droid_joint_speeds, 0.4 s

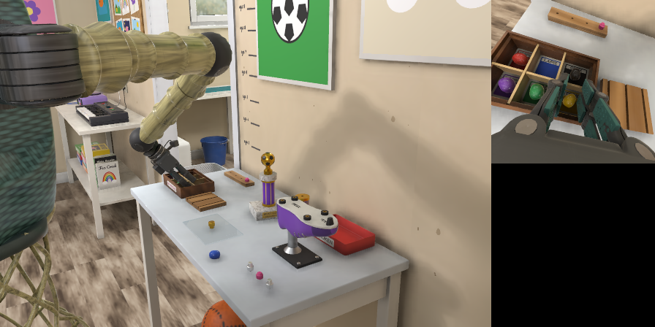R joints 91 3 52 84 57 74 130, 841 69 813, 54 -35 -76, -54 -84 0, 27. Torso joints 748. Base. Camera -407 -877 1344, 84 46 -29, 48 -88 -3

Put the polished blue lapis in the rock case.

[0.08, 0.03, 0.04, 0.07, 0.05, 0.04, -0.03, 0.76, 0.000, 0.000, 0.000, 0.000]
